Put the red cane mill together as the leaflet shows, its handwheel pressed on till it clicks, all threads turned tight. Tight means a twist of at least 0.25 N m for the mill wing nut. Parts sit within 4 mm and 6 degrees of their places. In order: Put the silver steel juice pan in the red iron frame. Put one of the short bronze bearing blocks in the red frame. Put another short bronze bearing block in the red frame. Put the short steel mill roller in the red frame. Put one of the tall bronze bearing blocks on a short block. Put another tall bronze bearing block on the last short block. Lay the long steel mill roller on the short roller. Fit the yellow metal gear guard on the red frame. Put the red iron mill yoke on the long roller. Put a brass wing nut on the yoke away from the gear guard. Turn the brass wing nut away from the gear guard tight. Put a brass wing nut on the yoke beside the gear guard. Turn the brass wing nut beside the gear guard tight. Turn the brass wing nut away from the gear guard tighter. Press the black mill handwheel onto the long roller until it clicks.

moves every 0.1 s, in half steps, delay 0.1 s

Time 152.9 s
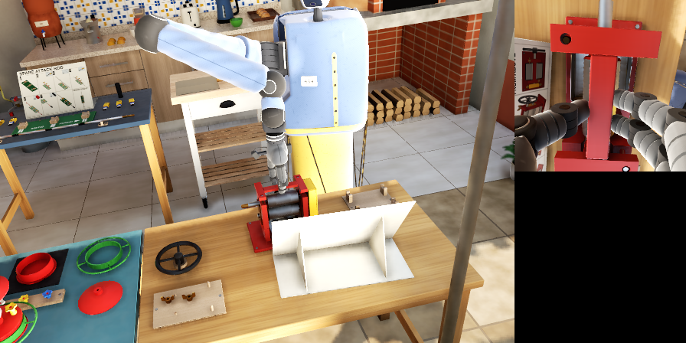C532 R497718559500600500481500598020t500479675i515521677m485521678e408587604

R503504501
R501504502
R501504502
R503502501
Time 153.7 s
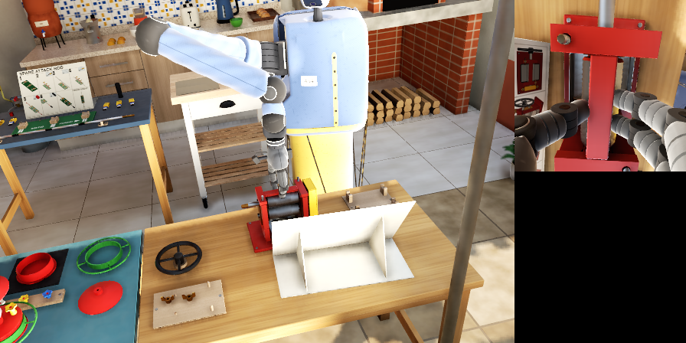C532 R497722559500600500481500598020t500479675i515521677m485521677e408589603

R503492501
R503494501
hold
hold
hold
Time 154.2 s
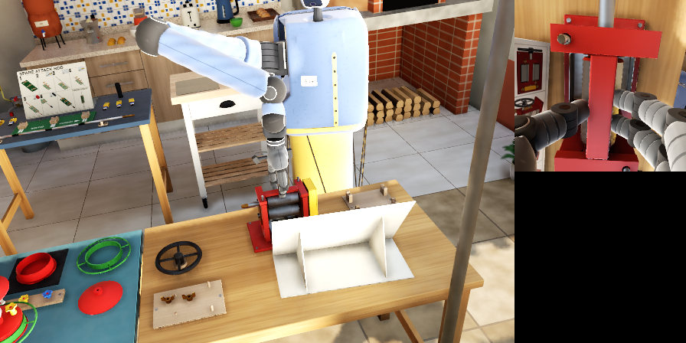C532 R497722559500600500481500598020t500478675i515521677m485521677e408589603

R501498504t500522490i500482493m500481492
Rt500509497i500493498m500492498
Rt500499500i500501500m500501500
Rt500498500i500502500m500502500
Rt500497500i500503500m500503500
Rt500497500i500504500m500504500
Rt500495500i500505500m500506500
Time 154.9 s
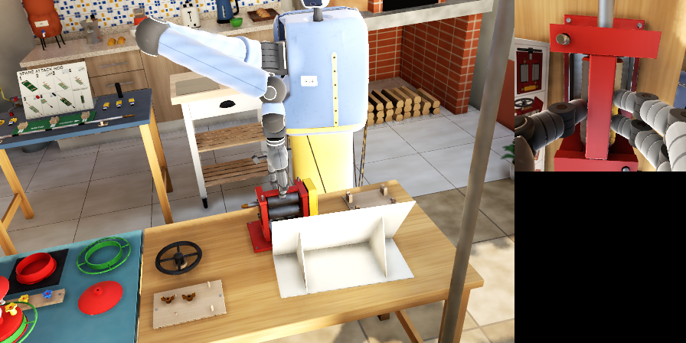C532 R497722559500600500481500598026t500475676i515523677m485523678e408590603

Ri500505500
hold
Rt500498501i500502501
hold
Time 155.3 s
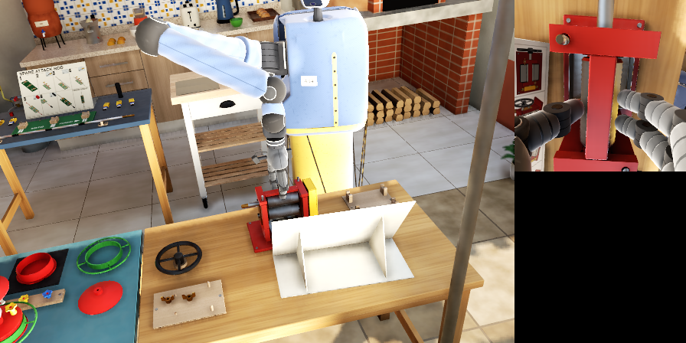C532 R497722559500600500481500598037t500470676i515529678m485529678e408590603

hold
R503476501
R503456501t500504500i500495500m500496500
R497452492t500505500i500494500
R489462481t500505500i500494500m500496500
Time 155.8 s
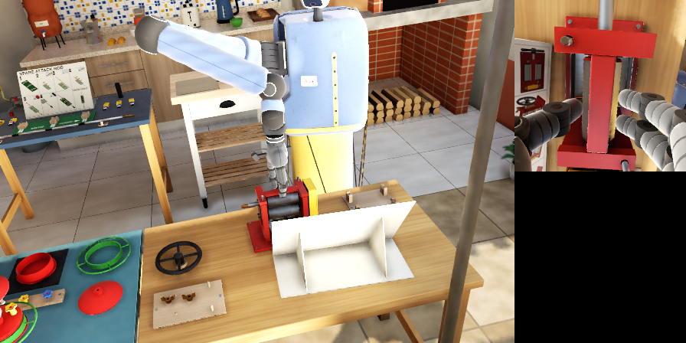C532 R497717559500600500481500598034t500471677i515527678m485527678e407587606

R467466454501498502500t500501500i500499500m500499500e493488515
R448464431t500507498i500494498m500495499e491490516
R436470421500496500500t500502500i500498500m500497500e486498514
R428486421500496500500t500507498i500494498m500496499e486506509
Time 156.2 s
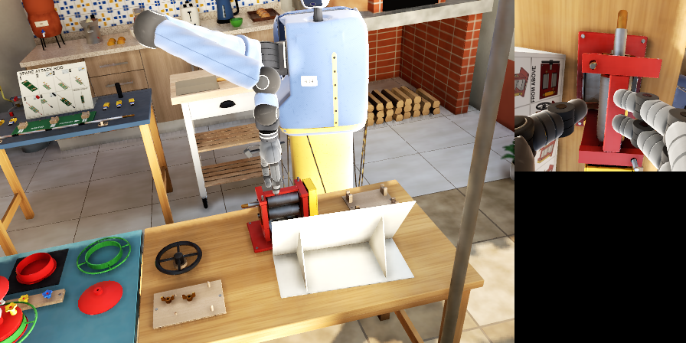C532 R488710548500600500480500598024t500477676i515522678m485523677e406584609

R423502425498496501500t500499501i500501501m500500501
R422516428499496503500
R421526432499496503500
R421534432499496503500e483544487
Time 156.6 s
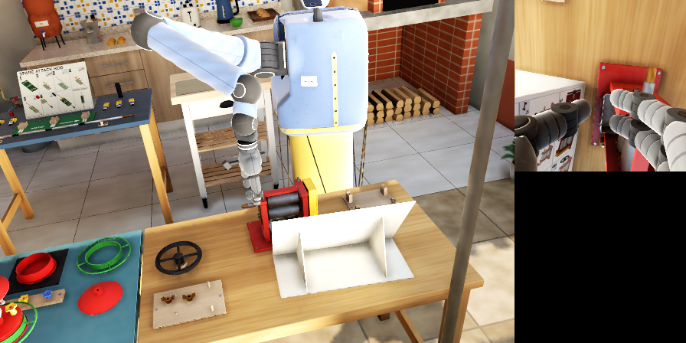C532 R472711531501600501477499597022t500477676i515521678m485522678e404588608

R422540436e478560485
R423546438496498501500
R424548440496496501500
R426548441e496554476
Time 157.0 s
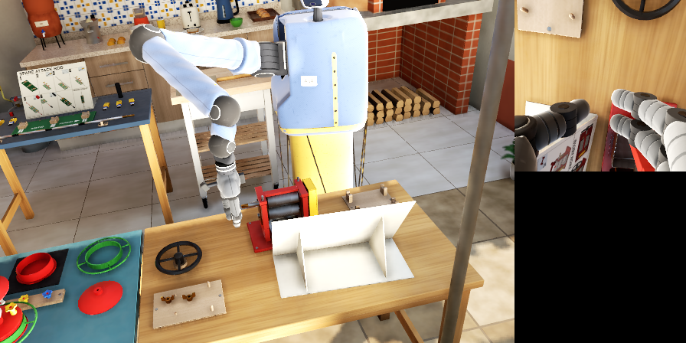C532 R455721517501600501475499597023t500477677i515522678m485522678e401599605

R428552440499498503500e496566472
R426556439499498503500e502564470
R428556440e512550468
R430554440496498501500e512562466
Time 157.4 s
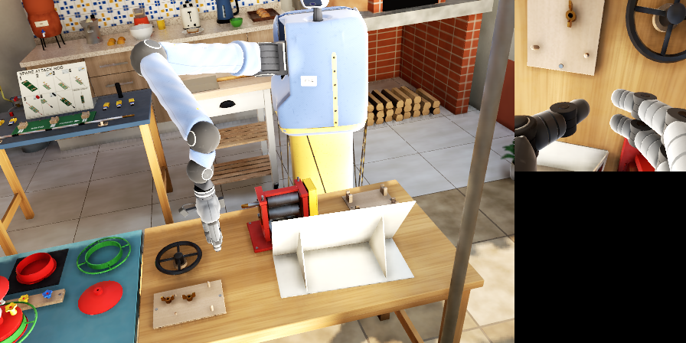C532 R438732504501600501473499596023t500477677i515522678m485522678e402610599

R432554439e513572464
R433558441497498503500e522568460
R441554446
R452544453
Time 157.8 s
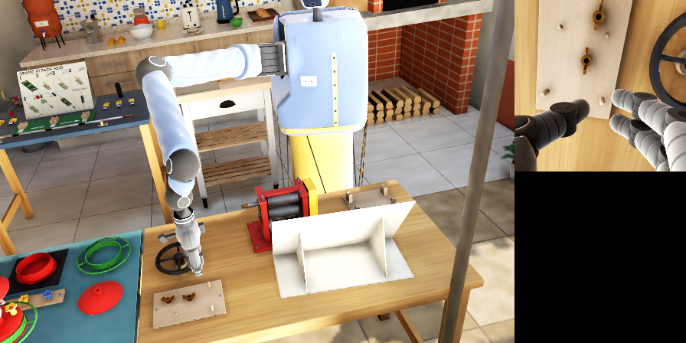C532 R424745491500600501472499596023t500477677i515522678m485522678e406622592

R470528470
R485516486e511534483
R499506496
R500500500498500501500
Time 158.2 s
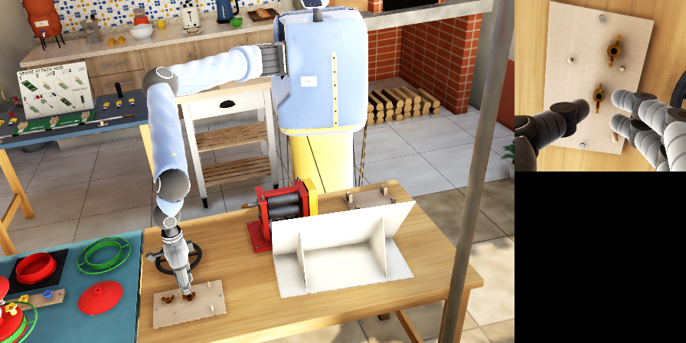C532 R417751485500600501471499596023t500477677i515522678m485522678e408627589

hold
hold
R506508500500504500500
R508520499500510500500
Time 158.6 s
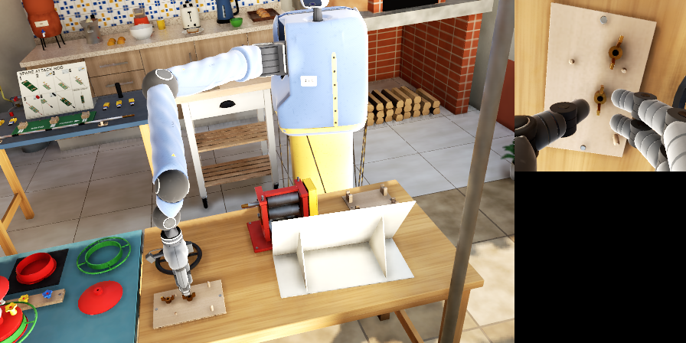C532 R417751484500600500472500596023t500477677i515522678m485522678e408628589

R508532499500510500500
R504534501498508501500
R503530501
R503522503
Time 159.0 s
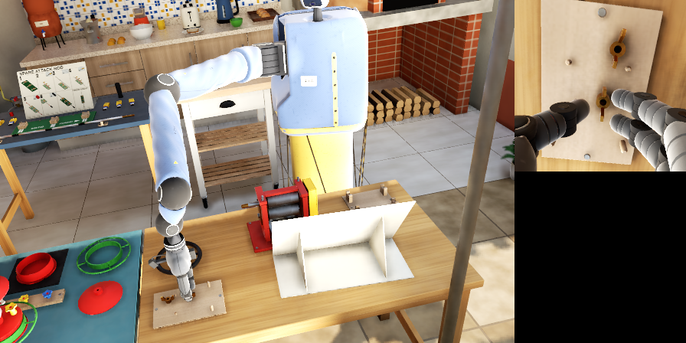C532 R418759484500600500478500598023t500477677i515522678m485522678e408633587

R503510501
hold
hold
hold
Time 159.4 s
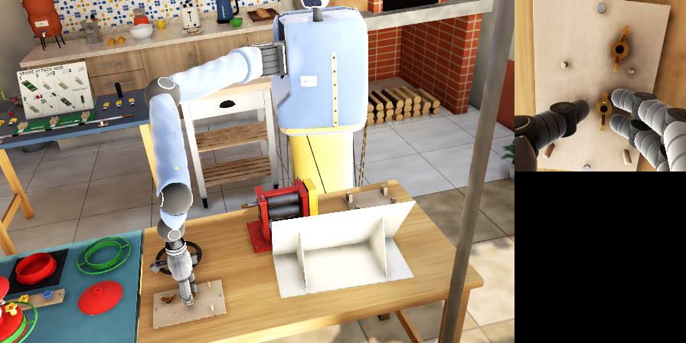C532 R418761484500600500478500598023t500477677i515522678m485522678e408634587

hold
hold
R501494504
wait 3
R503498501
R503502501
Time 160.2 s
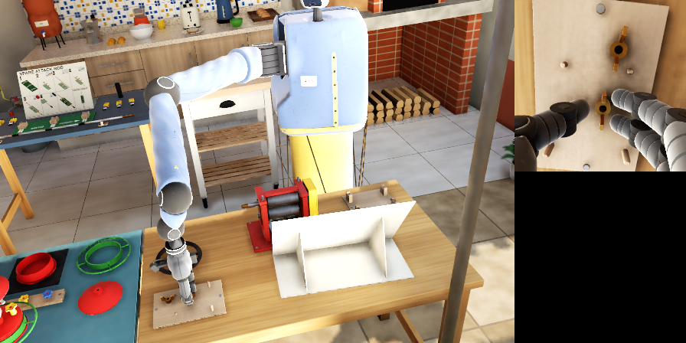C532 R418761484500600500478500598023t500477677i515522678m485522678e408634587

R503506503
R501506504
R503496501
R503496501i500501500
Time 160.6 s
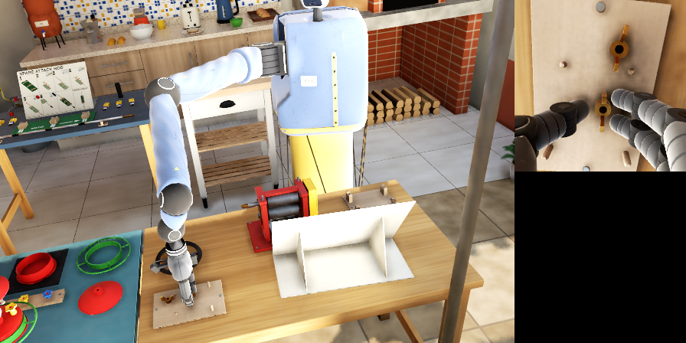C532 R418762484500600500478500598023t500477677i515521678m485522678e408634587

hold
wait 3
R501498502
R501500502t500504500i500496500m500496500
Rt500505500i500495500m500495500
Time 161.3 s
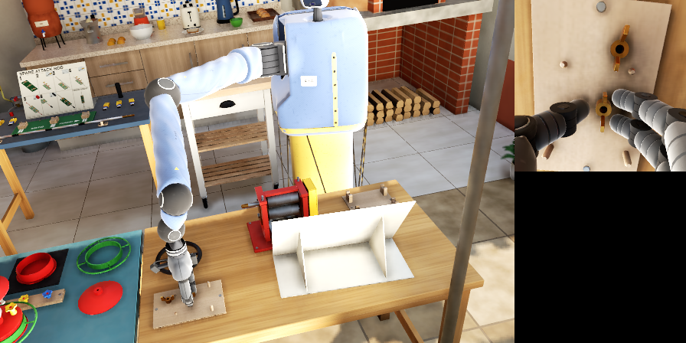C532 R418762484500600500478500598023t500477677i515522678m485522678e408634587

Rt500505500i500495500m500495500
Rt500505500i500495500m500495500
Rt500505500i500495500m500495500
Rt500505500i500495500m500495500
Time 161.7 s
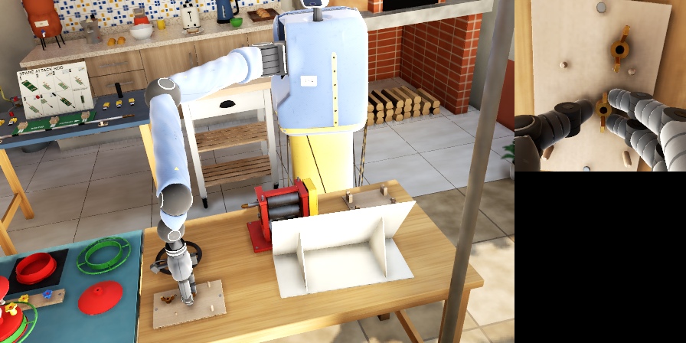C532 R418762484500600499478500598012t500482677i515516678m485517678e408634587

Rt500505500i500495500m500495500
Rt500502499i500498499m500498499
Rt500506497i500496498m500496498
R501502504t500509496i500494497m500494497
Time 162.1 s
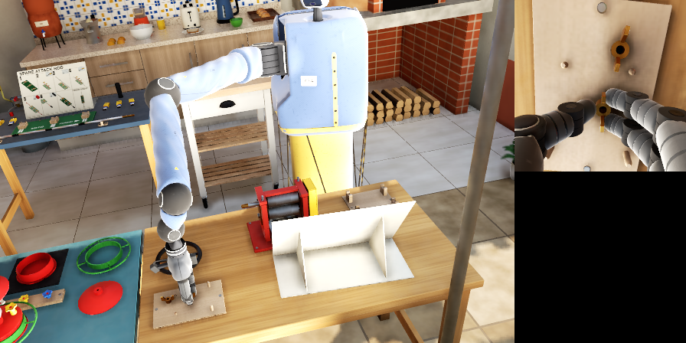C532 R418762484500600499478501598008t500484677i515514679m485515679e408634587

hold
Rm500493498
Rt500509497i500494498
hold
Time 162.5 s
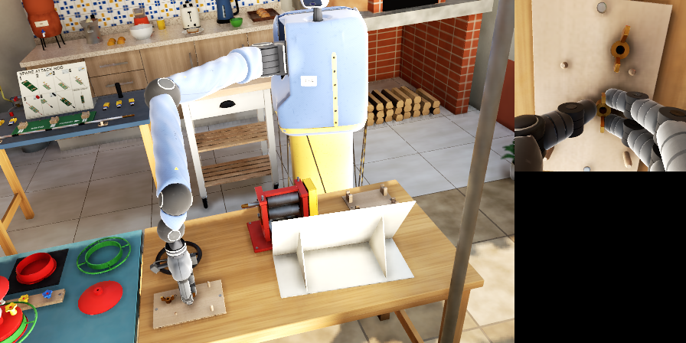C532 R418762484500600499478501598007t500485677i515513678m485514678e408634587

hold
R503486503
R506470506
R520454521
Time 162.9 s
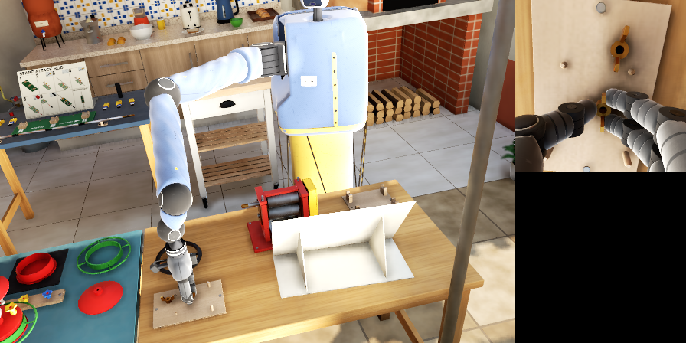C532 R418761484500600499478501598007t500485677i515514678m485514678e408633588

R539446537
R551438550
R560436555
R563438558
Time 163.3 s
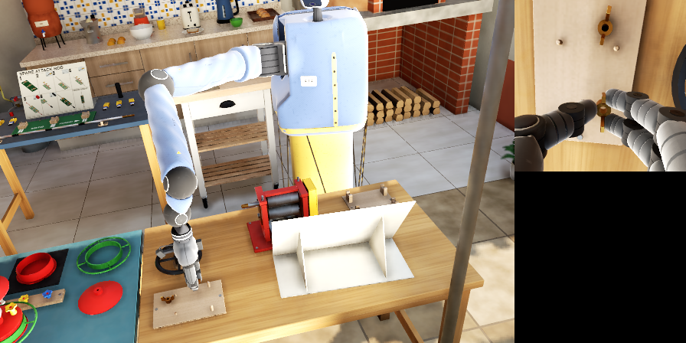C532 R426750492499600499478501598007t500485677i515514678m485514678e401625595

R568438561
R564440562e486468522
R566438562e490464520
R568438561
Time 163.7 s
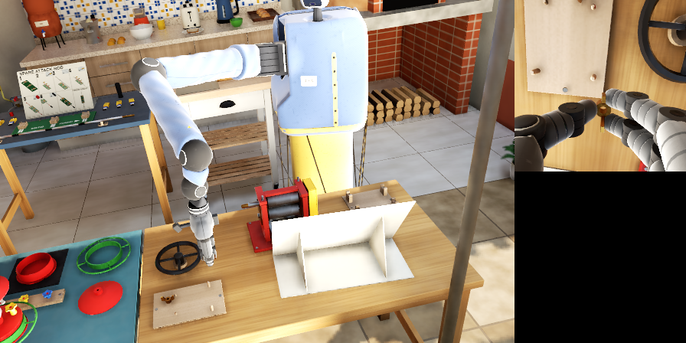C532 R440737504499600499478501598007t500485677i515514678m485514678e396617602

R568438561
R568442561
R567442559e508450512
R571444562e514442510
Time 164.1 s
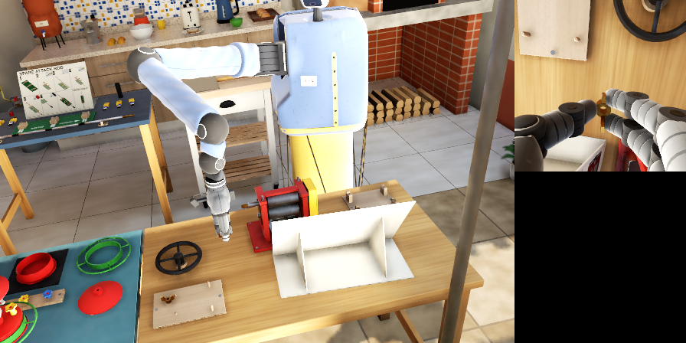C532 R453725517499600498478501598007t500485677i515514678m485514678e395608606

R572444562e508458510
R573448563e507468508
R572452562e518448509
R575458563e521450505
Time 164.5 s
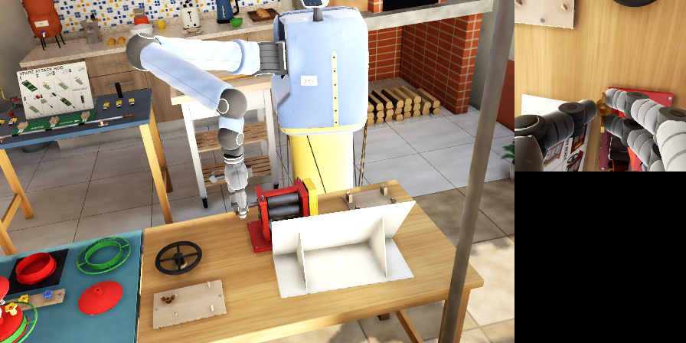C532 R468715530499600499478501598007t500485677i515514678m485514678e398597609

R576464567502500499500e516464503
R567472563e509482501
R553480554e506490500
R534492537e502498499
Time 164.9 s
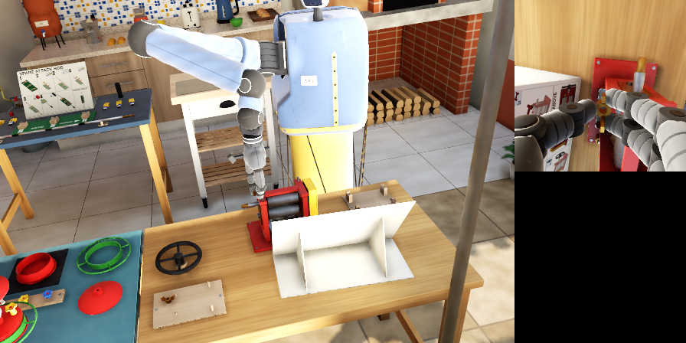C532 R482708543499600498478501598007t500485677i515514678m485514678e400591609

R520498521
hold
hold
hold
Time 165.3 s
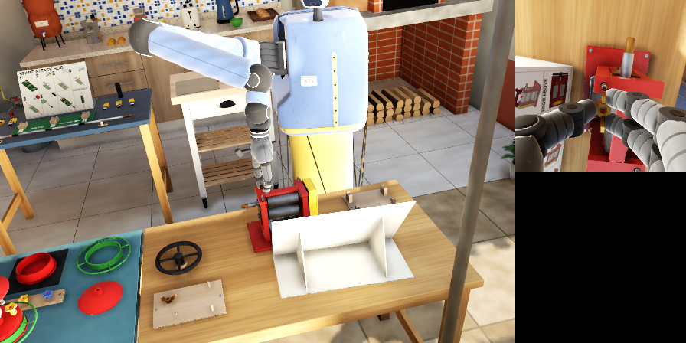C532 R485708547499600499478501598007t500485677i515514678m485514678e401591609

hold
R499498503
R494500502
R487506500499498498500
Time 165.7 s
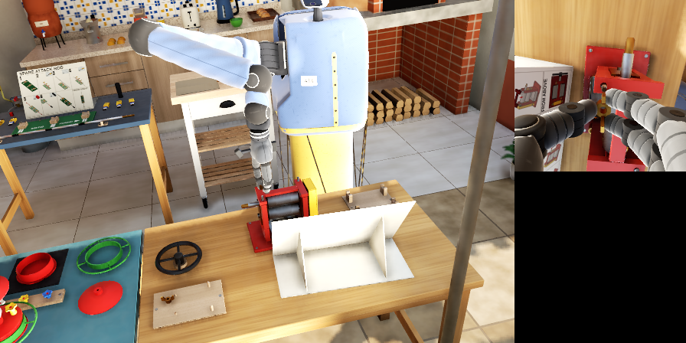C532 R484708547500600499478501598007t500485677i515514678m485514678e400591610

R485512499
R487512500
R494508502
R501504502
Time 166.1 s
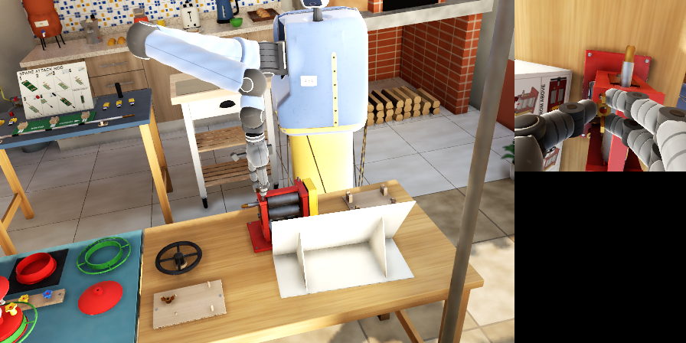C532 R481711547501600499477501597007t500485677i515514678m485514678e398594611

R503502501
hold
hold
hold
R501500502
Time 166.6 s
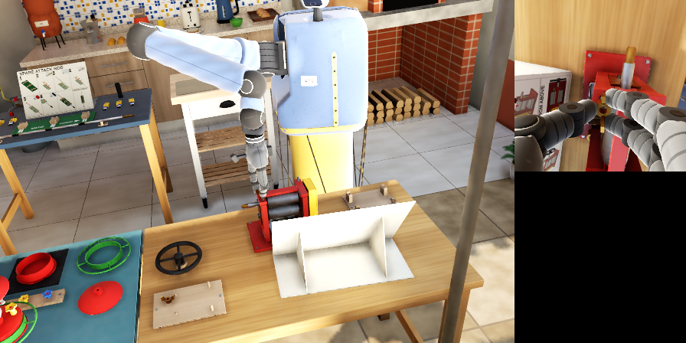C532 R481711547501600499477501597007t500485677i515514678m485514678e398594610

R501504502
R503506501
R503508501
R503508501
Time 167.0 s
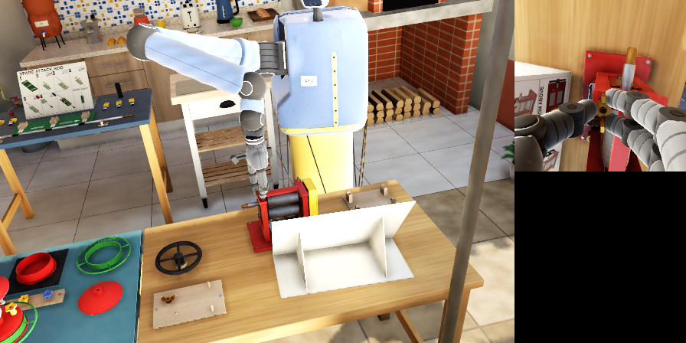C532 R481713546501600499477501597007t500485677i515514678m485514678e398595610

R501508504
R501508504
R503508501
R503508501
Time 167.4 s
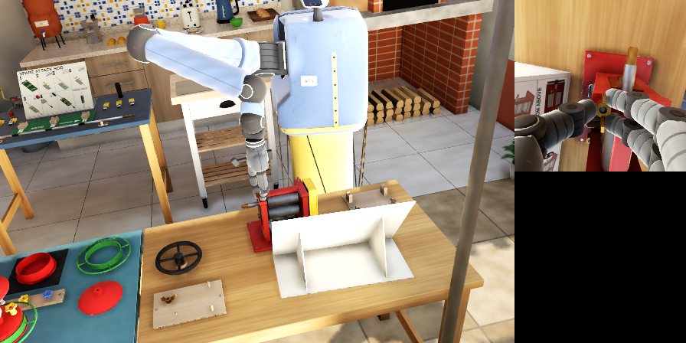C532 R481716546501600499477501597007t500485677i515514678m485514678e398596609

R501506502
R503496501m500492497
R501496502
hold
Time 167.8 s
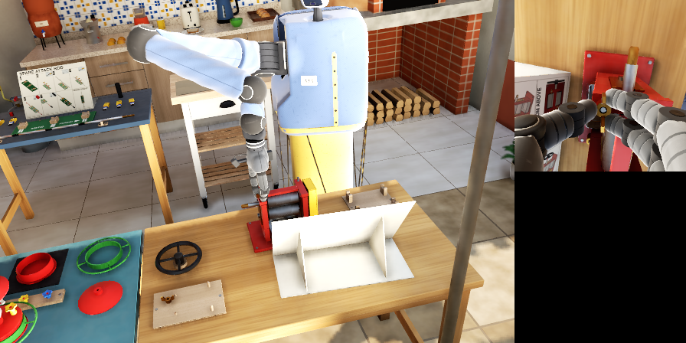C532 R481716546501600499477501597007t500485677i515514678m485514678e398597609

hold
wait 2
R501498502500538500500
R499498503500576500500
R499498503498594501500e490514501
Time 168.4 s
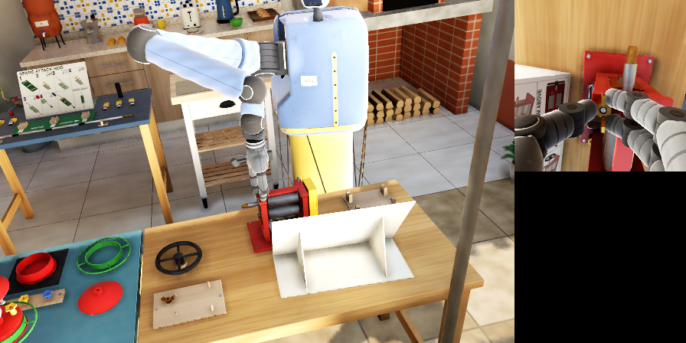C532 R481716547501600499496501600007t500485677i515513678m485515678e397599609

R497498503498598501500
R497498503500600500500e495516498
R497498503500600500500
R499498504500588500500t500505498i500497499m500494498e497514497
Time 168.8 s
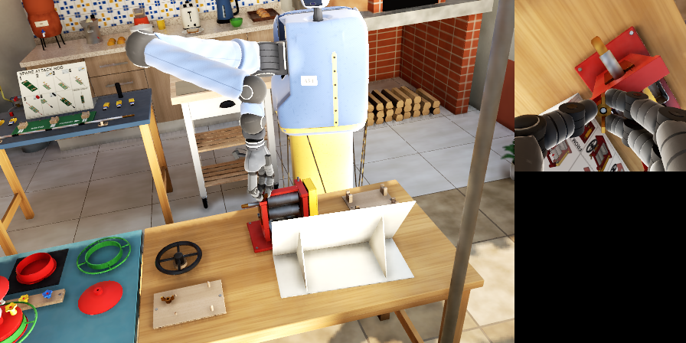C532 R480716547500600498562501579007t500486677i515513678m485515678e396601609

R499498503500552500500t500501500i500499500m500498500
Rt500499500i500501500m500501500
Rt500497500i500502500m500502500
Rt500496500i500503500m500502500
